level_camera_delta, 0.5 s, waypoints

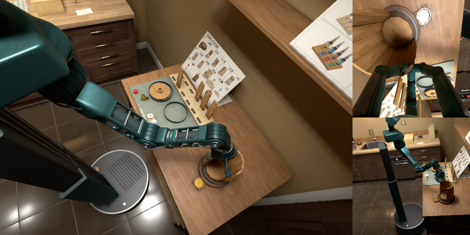R 258 720 236, 2 98 19, -92 -6 38, 4, tips 0 -15 152, 7 4 149, -6 4 150. Base. Camera 925, 10 86 49, 99 -12 0

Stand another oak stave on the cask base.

R500503500500500500506t500496500i502501500m497501500 B500500500
